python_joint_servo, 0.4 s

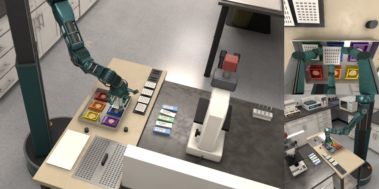R joints 64 31 76 42 -106 98, 346 -383 946, 0 0 -100, -86 -51 0, 57, tips 0 -36 152, 33 19 152, -32 18 152. Torso joints 775. Base. Camera 94 -1601 2136, 22 71 -66, 97 -23 8
arm.servo_j([1.116, 0.540, 1.321, 0.729, -1.844, 1.703])
arm.gripper.move(0.057)
arm.move_thumb(0.000, -0.036, 0.152)
arm.move_index(0.033, 0.019, 0.152)
arm.move_middle(-0.032, 0.018, 0.152)
torso.move(0.775)
base.move(0.000, 0.000, 0.000)

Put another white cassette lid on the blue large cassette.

arm.servo_j([1.137, 0.556, 1.298, 0.723, -1.853, 1.679])
arm.gripper.move(0.042)
arm.move_thumb(0.000, -0.033, 0.152)
arm.move_index(0.028, 0.016, 0.152)
arm.move_middle(-0.029, 0.017, 0.152)
